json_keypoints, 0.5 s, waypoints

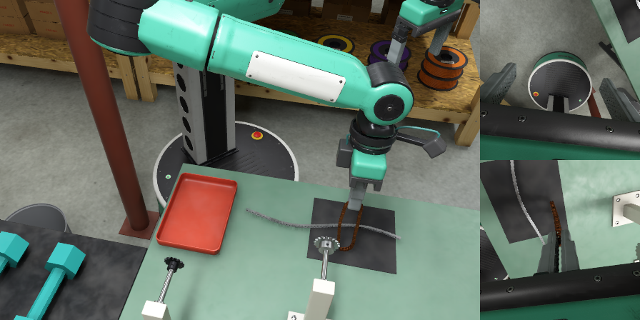R 703 -149 954, 12 -12 -99, 70 -69 17, 5. L 566 102 1071, 0 0 -100, 0 -100 0, 110. Camera 975 -556 1548, -57 36 -74, 54 84 0
{"right": {"points": [688.7, -134.5, 1072.1, 694.8, -140.2, 951.8, 712.1, -157.3, 956.0]}, "left": {"points": [566.2, 101.3, 1190.9, 566.0, 36.5, 1070.8, 565.8, 166.5, 1071.1]}}

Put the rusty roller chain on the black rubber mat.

{"right": {"points": [716.9, -90.6, 1005.2, 725.4, -97.6, 885.2, 739.4, -111.5, 888.7]}, "left": {"points": [565.9, 101.6, 1191.1, 565.8, 36.8, 1071.0, 565.7, 166.8, 1071.1]}}
